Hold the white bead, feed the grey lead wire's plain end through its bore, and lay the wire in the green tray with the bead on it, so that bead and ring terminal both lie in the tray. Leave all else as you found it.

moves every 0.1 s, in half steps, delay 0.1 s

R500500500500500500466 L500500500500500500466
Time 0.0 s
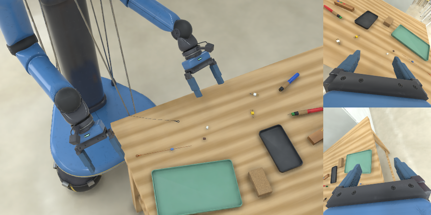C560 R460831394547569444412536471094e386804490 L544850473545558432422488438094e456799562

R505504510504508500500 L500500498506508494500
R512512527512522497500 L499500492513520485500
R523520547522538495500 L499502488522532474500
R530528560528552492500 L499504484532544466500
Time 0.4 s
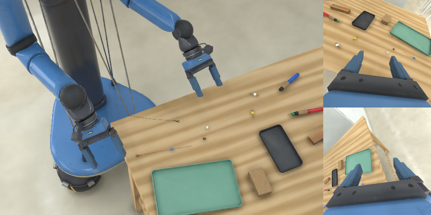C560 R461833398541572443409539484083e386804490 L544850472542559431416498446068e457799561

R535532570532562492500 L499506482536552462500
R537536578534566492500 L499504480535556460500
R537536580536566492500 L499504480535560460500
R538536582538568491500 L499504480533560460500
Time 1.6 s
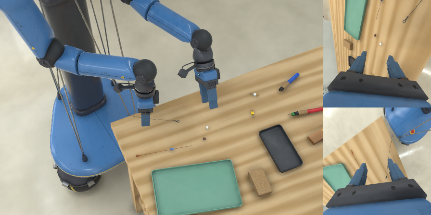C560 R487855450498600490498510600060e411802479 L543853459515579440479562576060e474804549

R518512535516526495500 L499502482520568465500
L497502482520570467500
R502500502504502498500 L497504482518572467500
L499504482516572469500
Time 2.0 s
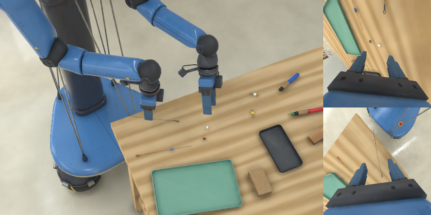C560 R490858457499600499514501599060e414801478 L543854455507584447537547580060e480805543

L499504482516572469500
L499504484514574469500
L499504484512576471500
L499502484512576473500
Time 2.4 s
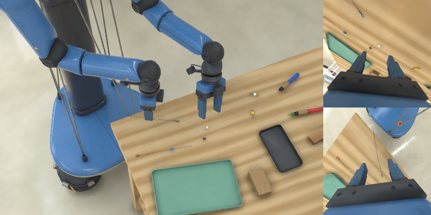C560 R490858456500600500514500599060e414801478 L542856451500589455584525549060e486804537

L499502482510574475500
L499504482509574477500
L501502486507564482500
L501502490505548486500
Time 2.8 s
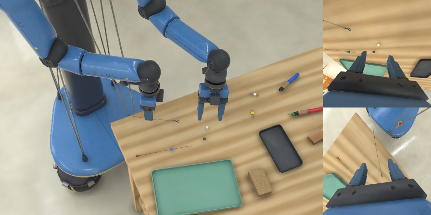C560 R490858456500600500514500599060e414801478 L542856447493593463600506496060e492803530

L500500494503530490500
L498500498502514496500
hold
L500498500
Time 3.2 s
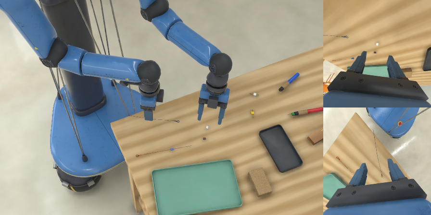C560 R490858456500600500514500599060e414801478 L542857446492594467597500477060e495802527

hold
hold
hold
L498514496500504500462
L493532490500508500500
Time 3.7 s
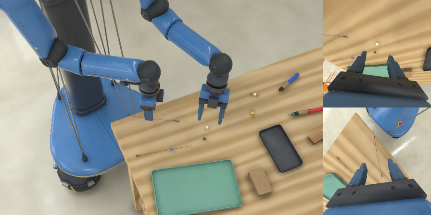C560 R490858456500600500514500599060e414801478 L542856446492594467597500477060e495802526

L491542489500510500500
L493546488500510500500
L495542490500506500500
L498532496
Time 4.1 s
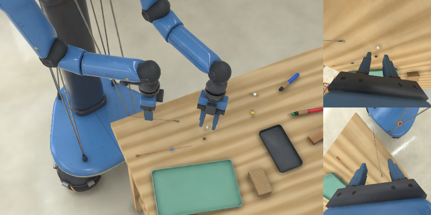C560 R490858456500600500514500599060e414801478 L541865444489594468595500470027e496802524

L500516500
L500504500
hold
hold
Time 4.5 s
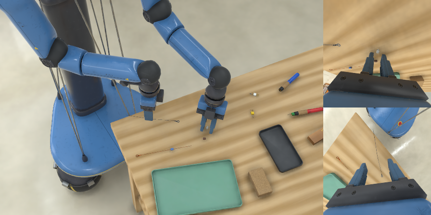C560 R490858456500600500514500599060e414801478 L541870443489594468595500469022e497801523

L500502500
L500506500
L500510500
L500512502
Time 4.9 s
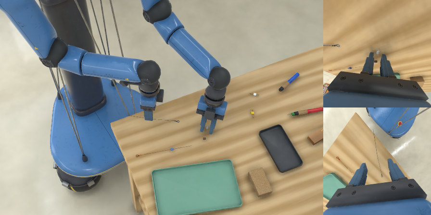C560 R490858456500600500514500599060e414801478 L541871443489594468595500470022e497801523

L500510500
L500500500
hold
hold
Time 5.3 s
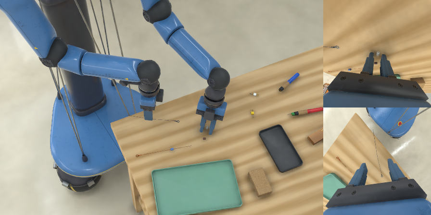C560 R490858457500600500514500599060e414801478 L541872443489594468595500470022e497801523

hold
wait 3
L500500500
L500500502500502500478
hold
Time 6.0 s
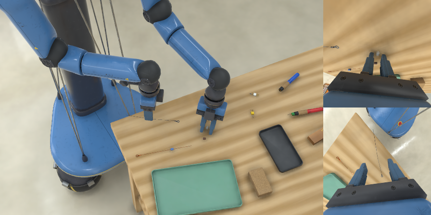C560 R490858456500600500514500599060e414801478 L541872443489594468595500469022e497801523

hold
hold
hold
hold
R500502500 L500496500
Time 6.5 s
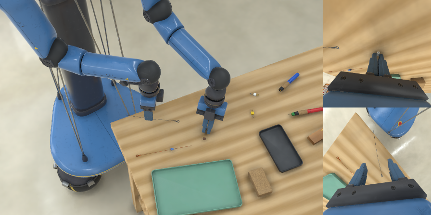C560 R490858457500600500514500599060e414801478 L541872444489594468595500469007e497801523

R496516500 L500476500500498500500
R494526498 L500454498498494504500
R496518498 L495446492497482522500
R498506500 L495446484495470538500
